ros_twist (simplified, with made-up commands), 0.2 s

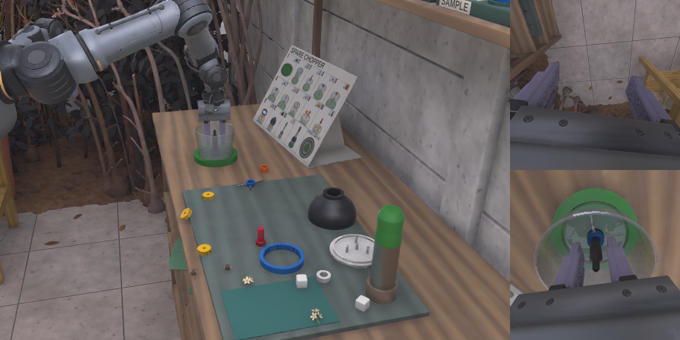R 466 -551 60, 0 0 -100, -13 99 0, 34. L 666 -11 140, 0 0 -100, 0 100 0, 94. Base. Camera -1049 -714 716, 89 2 -45, 3 -100 0

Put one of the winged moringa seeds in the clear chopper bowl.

right_twist: {linear: {x: -0.006, y: -0.002, z: 0.190}, angular: {x: -0.01, y: -0.01, z: 0.04}}
right_gripper: {position: 0.023}
left_twist: {linear: {x: 0.000, y: 0.000, z: 0.000}, angular: {x: 0.00, y: 0.00, z: 0.00}}
left_gripper: {position: 0.094}
cmd_vel: {linear: {x: 0.000, y: 0.000}, angular: {z: 0.00}}
